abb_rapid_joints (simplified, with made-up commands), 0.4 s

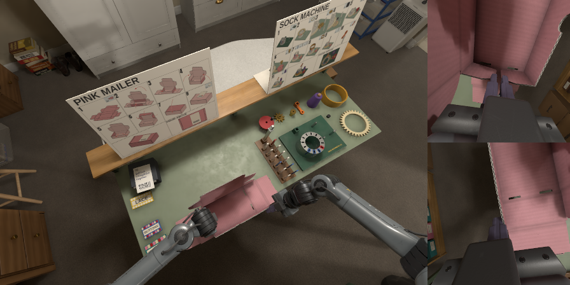R joints 16 49 -57 85 -60 -9 -15, 265 -245 39, -22 42 -88, 90 44 -1, 0. L joints -12 15 -48 102 -8 -83 -5, 214 31 64, 0 0 -100, -89 -46 0, 10. Torso joints 715. Base. Head 0 68. Camera 217 0 943, 37 0 -93, 0 -100 0
T_ROB_R: MoveAbsJ [15.8,49.0,-56.7,84.6,-59.7,-8.9,-14.7], v10, fine, tool0;
T_ROB_R: g_MoveTo 0.0;
T_ROB_L: MoveAbsJ [-11.6,14.5,-48.3,101.7,-7.9,-83.1,-5.1], v10, fine, tool0;
T_ROB_L: g_MoveTo 9.6;
Set_torso [715.0];
Set_base [0.0,0.0,0.0];
Set_head [0.0,68.0];

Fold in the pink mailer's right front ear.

T_ROB_R: MoveAbsJ [18.7,44.8,-55.6,81.6,-62.6,-10.8,-6.2], v100, fine, tool0;
T_ROB_L: MoveAbsJ [-11.5,14.6,-48.8,100.6,-7.8,-82.2,-4.9], v20, fine, tool0;
T_ROB_L: g_MoveTo 12.0;
Set_base [0.0,0.2,0.0];
Set_head [0.1,68.0];
